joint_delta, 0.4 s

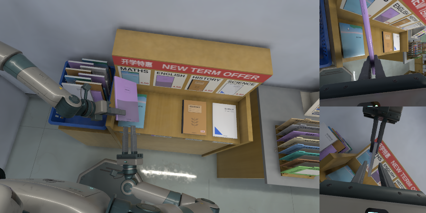R joints 6 41 -85 123 89 71 56, 395 -99 317, 96 26 13, 10 -72 69, 40. L joints 90 26 -120 135 25 -48 -28, 449 -49 359, 28 -60 -75, 16 -74 65, 12. Torso joints 870. Base. Camera 194 -207 1248, 35 -1 -94, 21 -97 9

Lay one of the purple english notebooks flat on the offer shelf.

R501499498496490503518500 L493497497493475514482488 B500500500
